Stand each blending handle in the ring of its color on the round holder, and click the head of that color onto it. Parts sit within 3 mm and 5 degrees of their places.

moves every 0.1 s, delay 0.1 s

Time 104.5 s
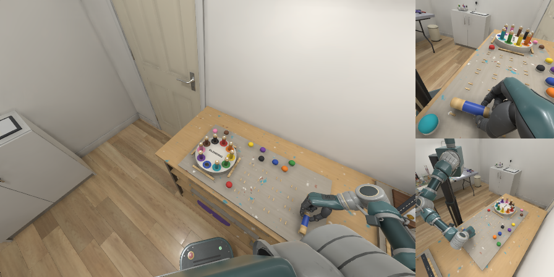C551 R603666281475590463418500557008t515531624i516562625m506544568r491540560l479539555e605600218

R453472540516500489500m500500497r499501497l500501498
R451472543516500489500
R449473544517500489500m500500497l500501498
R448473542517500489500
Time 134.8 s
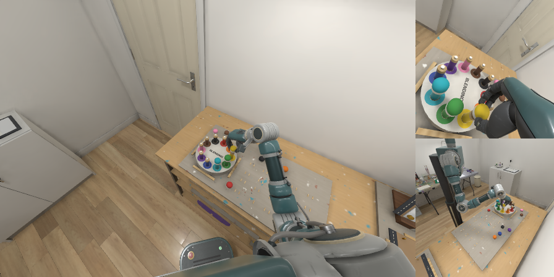C551 R531644351500600500435500576023t516527624i523564625m506565625r490543556l478542551e564632263

R499505498
R499506498t501517495
R499508499
R499509499
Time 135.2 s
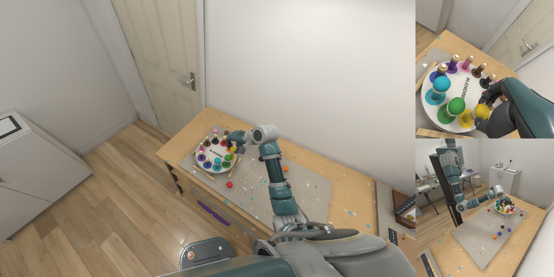C551 R531647351499600501435499576023t515527624i523564625m506565625r490543556l478542551e564633261

R499510499
R499511498
R499510498
R499508498t502520494i499491497m500491497
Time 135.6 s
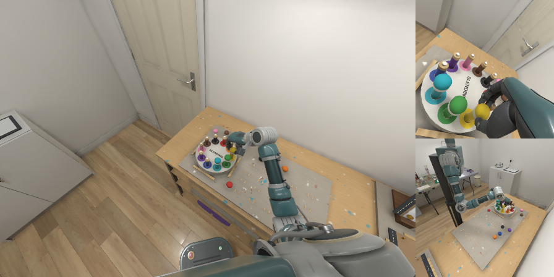C551 R531649352499600501435498576023t515527624i523564625m506565625r490543556l478542551e564633261

R499501499t502523493i499489496m500489496
R499495499t502524492i498488496
R499494499t503525491m500488495
Rt503524492
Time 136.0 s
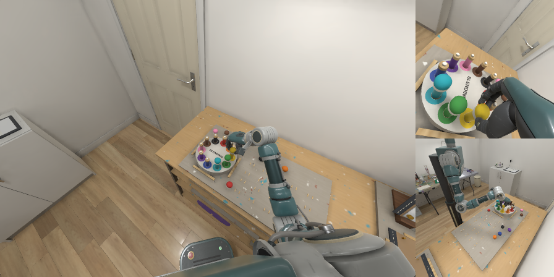C551 R531648351499600501435499576023t515527624i524564625m506565625r490543556l478542551e564633261

Rt502523493i498489497m500489496
Rt502522493
Rt502519494i499490497m500490496
Rt501517495i499491497m500492497
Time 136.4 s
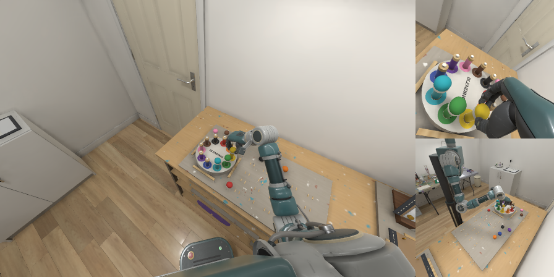C551 R531647351499600501435499576023t515527624i523564625m506565625r490543556l478542551e564633261

R500500499t501509498i499496499m500496499
R500502499t500501500i499500500m500499500
R499503498t500499500i500501500m500501500
Rt500499500i500502500m500502500
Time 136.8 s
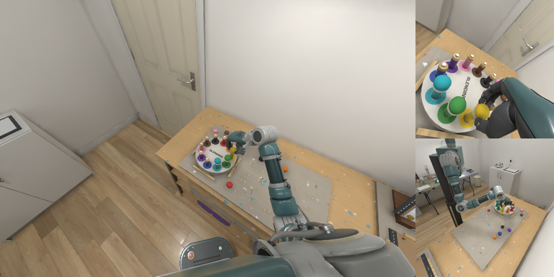C551 R531647351499600501435499576024t515526624i523565626m506566626r490543556l478542551e564633261

R501495499500501499500t500499500i500502500m500502500
R506485501500504499500t500498500i500503500m500503500
R518484505500507500500t500493500i500509500m500508500r500498503l500500502
R534495510500509500500t500488500i500513500m500513500r500497504l500499503e508497503
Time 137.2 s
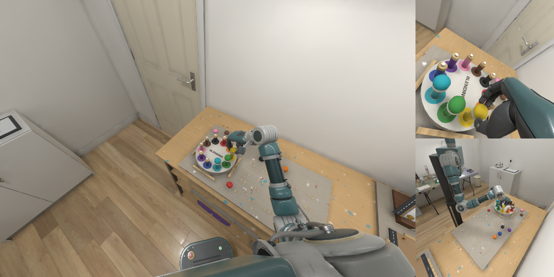C551 R532646351500600501436499577029t515524624i524568626m506568626r490543556l478542551e565632262

R549507514500510500500t500489500i500512500m500511500r500498506l501498506e511496500
R557513515500511500500r500500504
R560516512500512500500r500500503l500500503
R560517505500513500500r500500502l500500502
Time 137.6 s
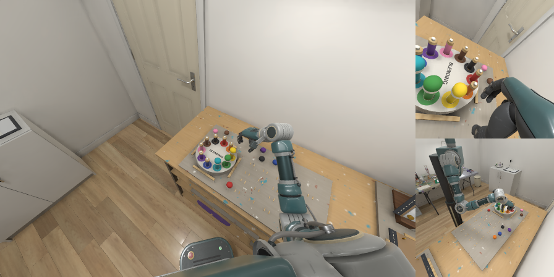C551 R550647357499600500448499585054t515512624i524581626m506581626r490540562l479540556e569631262

R560518495500514499500r500500502l500500502
R559518486500514499500r500500502e510500480
R554518479500513499500r500500502
R545516476500512499500
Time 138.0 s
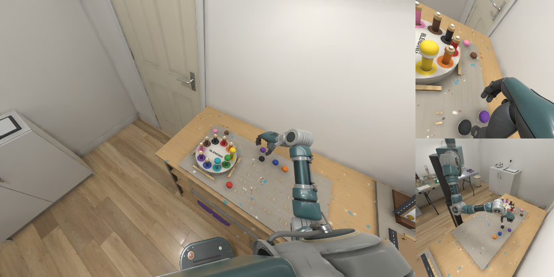C551 R575654356499600500465500594056t515511624i524582626m506582626r490540565l478540559e574629256

R535513477500510499500l501499501
R525509482500508500500
R515506489500505500500
R506502495
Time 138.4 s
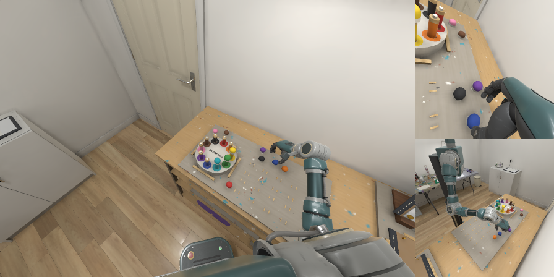C551 R591660348499600500479500598056t515511624i524582626m506582626r490540566l479539560e576630248

hold
hold
hold
R499510499t500506500i500495500m500494500
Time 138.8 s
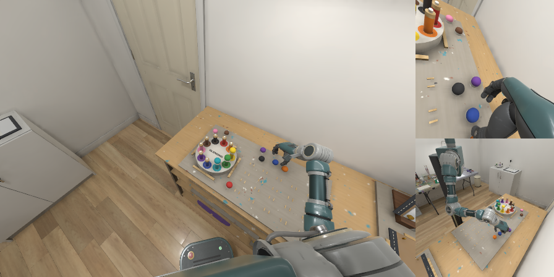C551 R593660346500600500481500598056t515511624i524582626m506582626r490540566l479539560e576630247

R499520500t500512501i500489500m500488500
R498525500t500512500i500488500m500487500
R498522500t500511500i500487500m500489500
R499515499t500504500i500494500
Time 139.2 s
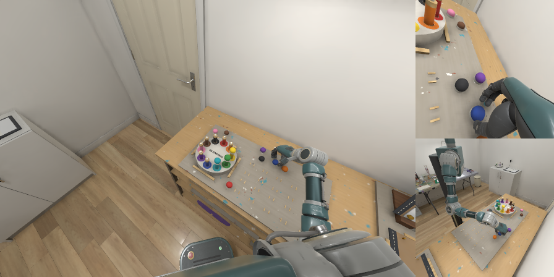C551 R593668347500600500481500598032t515523625i524571626m506569626r490540566l479539560e575630246

R499507498500500499500t500503500i500495500
R499502498t500505499i500496499m500497499
Rt501517495i499491497m500491496r500500498l500500498
R500501499t502527490i498487495m499487494r500500497
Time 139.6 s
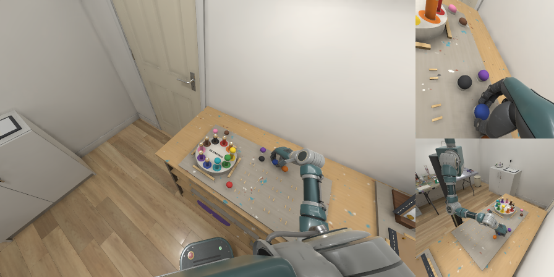C551 R593671347500600500481500598025t515525625i524565626m506566626r490540566l479539560e574631246

R500499499t502524492i498489496m499488495r500500497l501500497
R499488499t502522493i498490497r500500497
R497474499500499500500t502519494i499491497m500490496r500500497l501501497
R489458498500498500500t501514496i499493498m500492497r500500497e505497504
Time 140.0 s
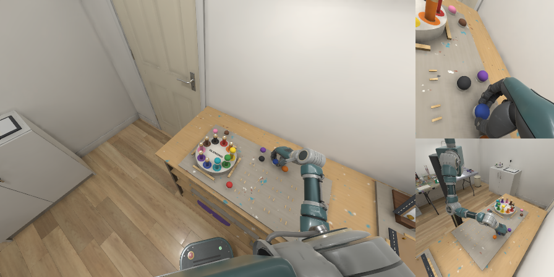C551 R593668347500600500481500598023t515527624i524564625m506565625r490540562l480539556e574631246

R477450497500497500500t501513497m500493498r500500497l500500498
R459453496500497500500t501514496r500501497l500500498
R446462495500497500500t501516496m500492497l500500498
R437473495500497500500t501518495i499492498m500491497r500501498l500501498
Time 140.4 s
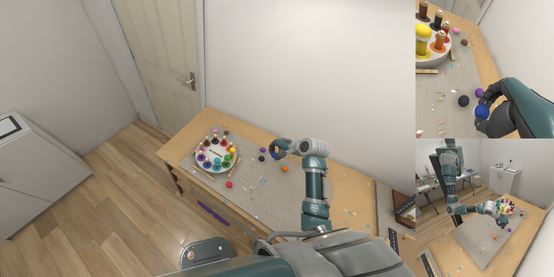C551 R581650346500600500477500597023t515526624i524564625m506565625r490541559l479539553e575630247

R433479494500497500500t501519495i499491498r500501498e479509507
R432482494500497501500m500491496l500501499e475509509
R432482494500497501500t502517495r499501499l500501499e475508512
R432483494500497500500t501516496i498492498m500491497r499501499e475506514
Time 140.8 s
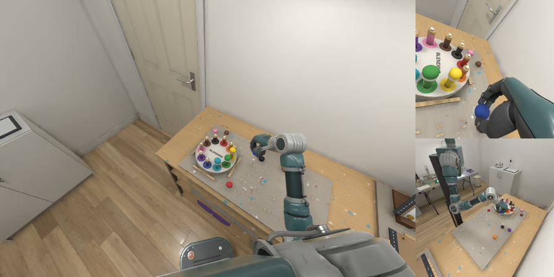C551 R554642344500600500473500596023t515527624i524564625m506565625r490542557l479541552e567634250

R432483494500497500500t501514496i498493498m500492497l500501499e472506517
R432482494500497501500m500493498r500501499e471504519
R432482494500497501500t501513497i499494498e482500523
R432484494500497500500t501512497e488496527
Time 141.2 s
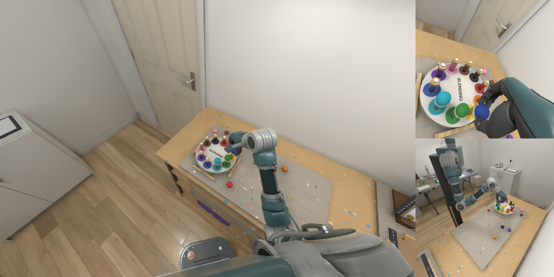C551 R526635342500600500469500595023t515526624i523564626m506565626r490543556l478542551e556636256

R435491494500497500500e490495526
R445509495500497501500e488499510
R459526496t501513496e495502496
R478532496500498501500e503503488
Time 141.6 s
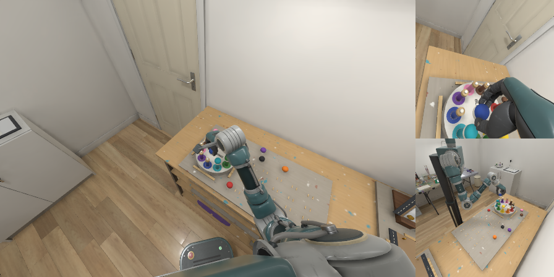C551 R502635340500600500466500594024t515526624i524564625m506565626r490543556l478542551e551635265

R492527497
R499515498t502517495i499492497m499491496
R500506499t501514497i499494498m499493497
Ri499493498
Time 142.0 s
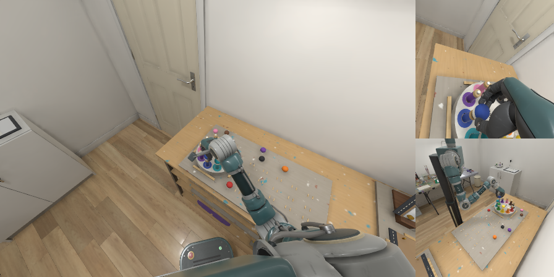C551 R498644340500600500464500593023t515526624i524564625m506565625r490543556l478542551e552636261

Rt501517496m500492497
R499499499
R499501498501500499500t501516496
R498503498502500498500t501515496
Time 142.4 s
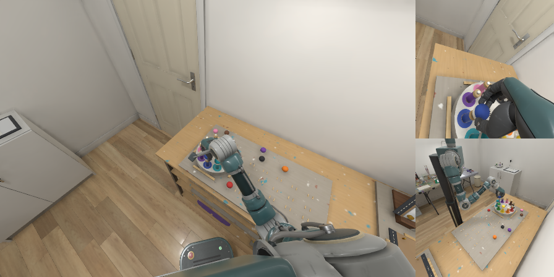C551 R499644340500600500464500593023t515527624i524564625m506565625r490543556l478542551e552636261

R498506498
R499508499t501513496i499494498m500493497
R499509499t501513497
R499510498m500494498
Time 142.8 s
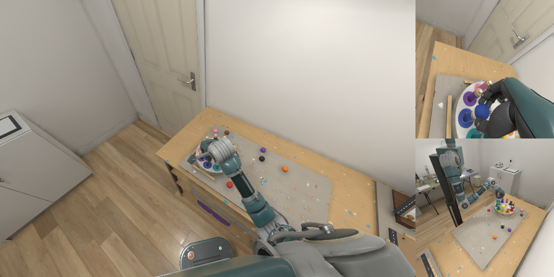C551 R498647340501600502464499593023t515526624i524564625m506565625r490543556l478542551e553636259

R499510498t501515496i499493498m500493497
R499511499t501519495i499492498m500491497
R499510499t502522493i499490497m500490496
R500508498t503526491i498488496m500487495
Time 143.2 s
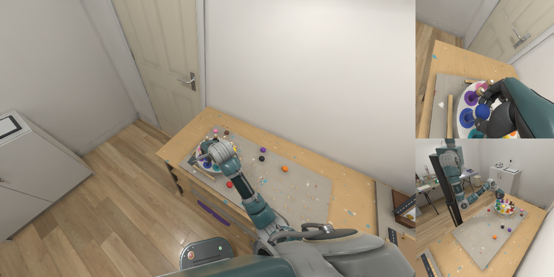C551 R498649340501600502464498593023t515526624i524564625m506565625r490543556l478542551e553636259

R500501498
R500495499t503526491i498487496
R499494499
Rt502522493i498489497m499488495
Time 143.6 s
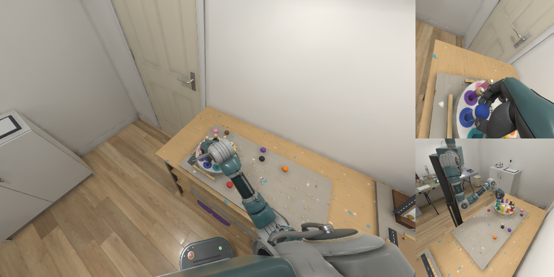C551 R499648340501600502464499593022t515527624i524564625m507565625r490543556l478542551e553636258

Rt501514496i498493498m499492497
Rt501512497i498494498m499493497
Rt501510498i499495499m500494498
R499500499t501507499i500497499m500496499
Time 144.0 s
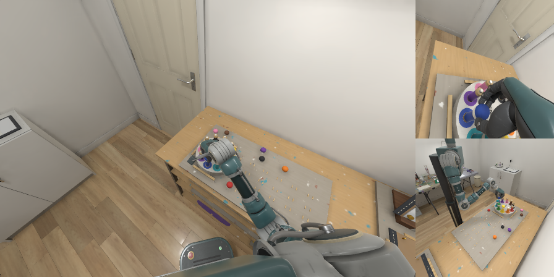C551 R498647340501600502464499593023t515526624i524564625m506565625r490543556l478542551e553636259

R499502499t500502500i500499500m500499500
R499503499t500500499i500501500m500501500
Rt500500499i500502500m500502500
R500497499t500499500i500502500m500502500
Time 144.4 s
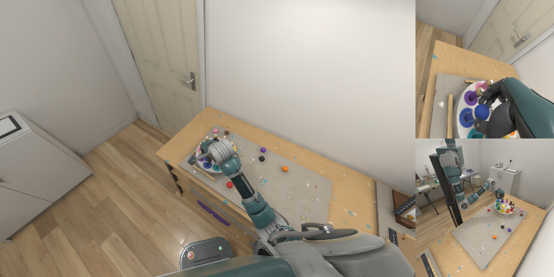C551 R498648340501600502464499593026t515524624i524565625m506566625r490543556l478542551e553636258

R500485499500499500500t500498500i500502500m500502500
R505471499500497500500t500494500i500507500m500506500r500499502l500499501
R518461499500495500500t500490500i500512500m500512500r500498506l501498505
R534463498500494500500t500490500i500513500m500512500r500499504l500499504
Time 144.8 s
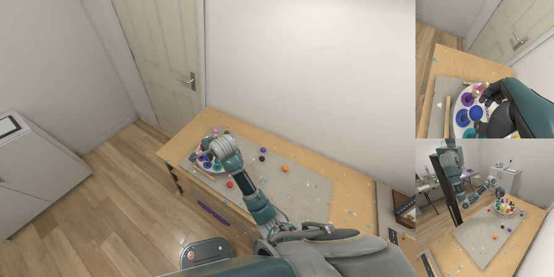C551 R500641340501600502462499592035t515521624i524571625m506571626r490542557l478541551e553636261

R551480497500493500500r500497504l501498504
R563500496499494500500r500499505l501499504
R568512496499494500500l501499504
R567516497500495500500r500501503e543488467
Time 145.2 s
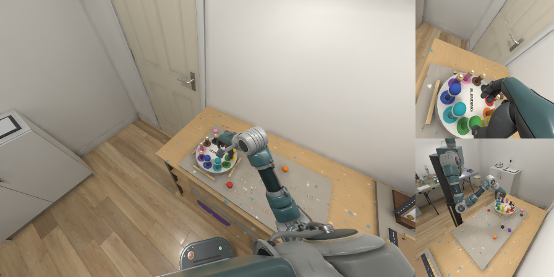C551 R522635339501600501454499589054t515512624i524581625m506581626r490540564l479539557e567632261

R566518497500495500500r500500502e537486467
R566518497499495500500r500500501l500500501e532485470
R567518497499495500500e529483474
R567518497500495500500e525484478
